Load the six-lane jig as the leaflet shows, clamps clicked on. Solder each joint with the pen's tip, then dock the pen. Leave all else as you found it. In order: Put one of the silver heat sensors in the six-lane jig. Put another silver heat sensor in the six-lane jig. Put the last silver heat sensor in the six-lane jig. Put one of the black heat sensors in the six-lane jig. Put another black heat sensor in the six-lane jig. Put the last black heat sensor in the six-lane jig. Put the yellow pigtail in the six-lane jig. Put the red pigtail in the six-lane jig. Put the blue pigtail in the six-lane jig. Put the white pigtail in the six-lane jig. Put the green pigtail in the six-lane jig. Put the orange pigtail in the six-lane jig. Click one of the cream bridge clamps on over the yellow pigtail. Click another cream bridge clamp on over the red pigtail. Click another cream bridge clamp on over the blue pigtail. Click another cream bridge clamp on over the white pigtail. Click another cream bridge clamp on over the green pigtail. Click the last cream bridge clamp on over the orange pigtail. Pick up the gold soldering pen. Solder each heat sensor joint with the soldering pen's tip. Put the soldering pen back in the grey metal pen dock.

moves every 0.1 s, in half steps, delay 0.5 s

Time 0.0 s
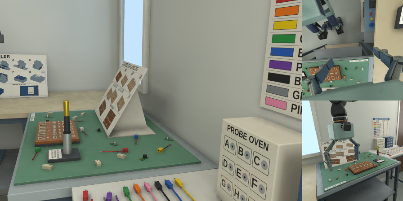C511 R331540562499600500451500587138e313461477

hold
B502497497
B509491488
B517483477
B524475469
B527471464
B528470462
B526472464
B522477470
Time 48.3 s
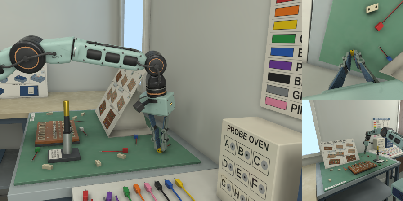C511 R511586485510598519413500549013e417513456

R461446504500508500500
R435462505500510500500
R419470503500512498500
R402480509500516500500
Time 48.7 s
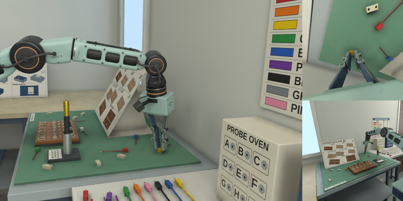C511 R511586485510598519413500549012e417513456

R383490519500518502500
R376494529500518502500
R378494533502518502500
R379494537502518502500
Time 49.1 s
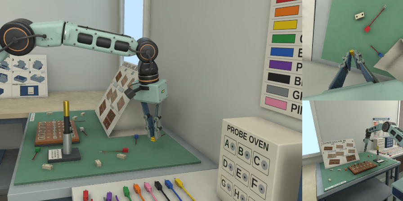C511 R503575485512597519416500554012e408498455

R381492541500518502500
R382492545500518504500
R386494548500518504500
R388496552500518504500
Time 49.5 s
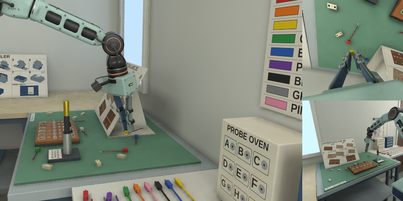C511 R479572489517597517424502565012e387477455

R389496558500518502500
R394498563502518504500
R396502569502518504500
R401504574500518504500
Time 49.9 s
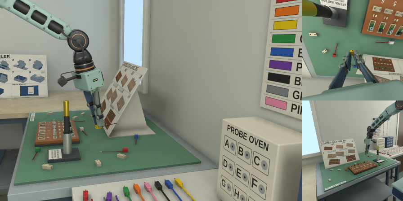C511 R456570496519597515433502574012e365465457

R403508580500518502500
R406510582500518502500
R412510583500518504500
R421514578502516504500
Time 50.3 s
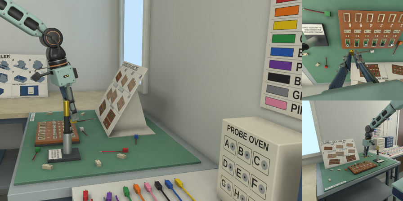C511 R428569509520597513445500584012e349461458

R432518567502514502500
R451524545502510502500
R471528527
R489524511
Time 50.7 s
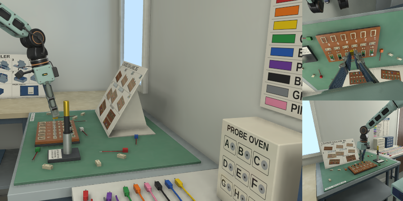C511 R406571526521597509457501590012e343461460

R496518504
R500510500
hold
hold
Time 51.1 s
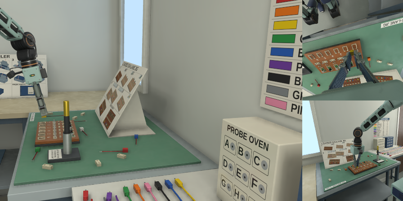C511 R391575540520598506467501594012e347462466

hold
hold
R500502500500502498500
R500504500
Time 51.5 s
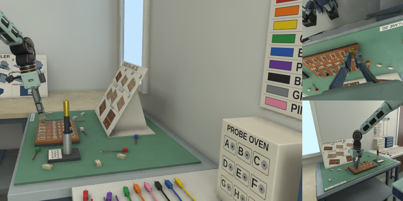C511 R390579541520598507467500595012e349462468

R500506500
R500506500
R500506500
R500506500
hold
R500502500
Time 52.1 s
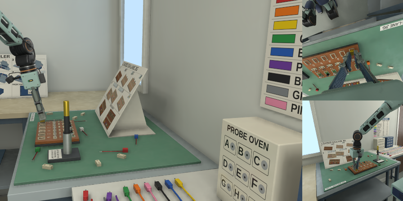C511 R390579541520598507468500595012e349462468

hold
R500500500498500500500
hold
hold
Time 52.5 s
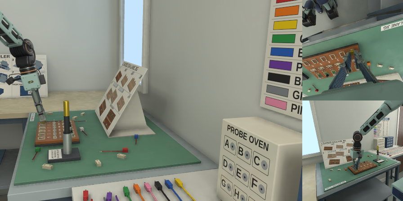C511 R390581541520598507468500595012e349463469

R500500500500500500513
hold
hold
hold
R502496498500496500500
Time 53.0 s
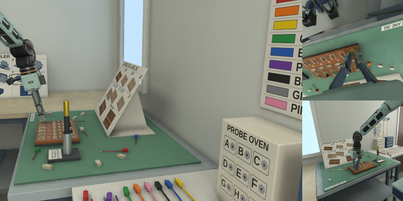C511 R390581541521598506468501595012e350463469

R513476489496482502500
R530458479492464501500
R559464460488442501500
R583482445484426500500
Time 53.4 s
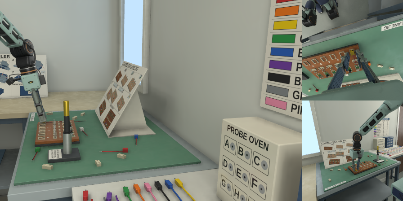C511 R390581541521598506468501595026e350463469

R596494436482416502500
R598498436484412502500
R596502436484412502500e550510485
R596500436486412500500
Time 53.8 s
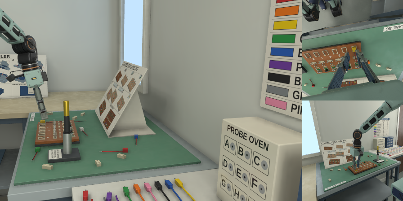C511 R393576539519598506455503589026e348462466

R598500434486410500500
R596500434486410502500
R596502436488410503500
R596502436490412501500
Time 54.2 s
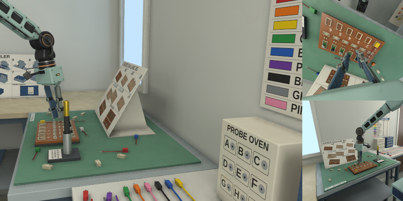C511 R413573526514599505412510546026e353463463

R596500434492412501500
R596500436492412503500
R598500436494412503500
R595502438494410503500
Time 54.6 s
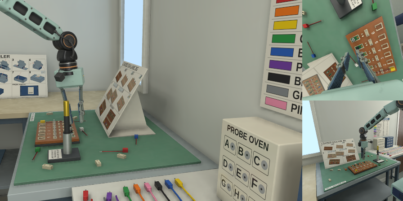C511 R434573512509600503403510480026e367466459

R591508438496414504500
R585518443496420504500
R559532460498444502500
R532540479500470500500
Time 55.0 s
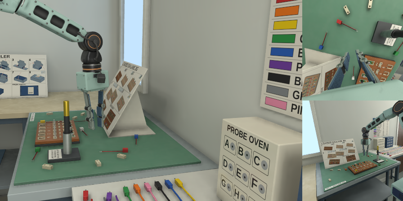C511 R456573498505600502437505423026e383474452

R513528493500488498500
R504510500
hold
hold
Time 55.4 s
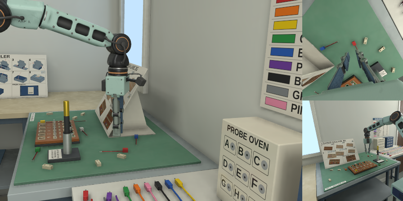C511 R476575485500600501497501400026e400488446

R500512500
R500522500
R500526502498498500500
R500522502
